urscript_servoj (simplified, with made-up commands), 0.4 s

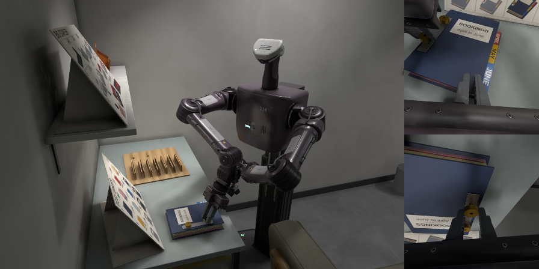R joints 94 -3 -117 92 -72 -24 18, 478 32 65, 46 -10 -88, 21 98 0, 23. L joints 70 13 -130 117 25 -88 -83, 369 -46 52, 78 -16 -61, -20 -98 0, 7. Torso joints 740. Base. Camera 1115 687 834, -63 -67 -40, -73 69 0
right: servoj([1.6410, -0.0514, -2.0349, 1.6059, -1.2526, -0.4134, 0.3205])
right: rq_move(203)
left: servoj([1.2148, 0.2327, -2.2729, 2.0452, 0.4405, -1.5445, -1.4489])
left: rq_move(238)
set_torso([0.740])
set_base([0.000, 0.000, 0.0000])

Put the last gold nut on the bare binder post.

right: servoj([1.6276, -0.0556, -2.0457, 1.5909, -1.2391, -0.4211, 0.3112])
right: rq_move(173)
left: servoj([1.2002, 0.2447, -2.2621, 2.0395, 0.4353, -1.5324, -1.4621])
left: rq_move(235)
